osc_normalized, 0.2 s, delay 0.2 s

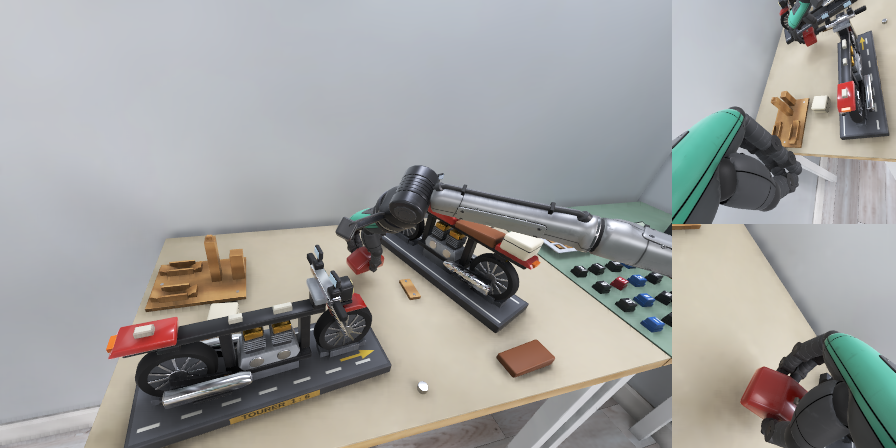R 643 -219 62, 5 -17 -98, 96 28 0, 36, tips 15 20 124, 23 71 125, 6 71 125, -10 42 56, -22 40 52. L 468 299 288, -1 -1 -100, -57 82 0, 0, tips 15 -42 124, 24 -50 126, 6 -49 124, -10 -42 60, -21 -40 54. Base. Camera 215 -24 431, 81 -24 -53, -24 -97 7

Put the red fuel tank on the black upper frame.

[0.004, -0.002, 0.310, 0.000, 0.000, 0.000, 0.54, 0.000, 0.000, 0.000, 0.000, 0.000, 0.000, 0.000, 0.000, 0.000, 0.000, 0.000, 0.000, 0.000, 0.000, 0.000, 0.000, 0.000, 0.000, 0.000, 0.000, 0.000, 1.00, 0.000, 0.000, 0.000, 0.000, 0.000, 0.000, 0.000, 0.000, 0.000, 0.000, 0.000, 0.000, 0.000, 0.000, 0.000, 0.000, 0.000, 0.000]
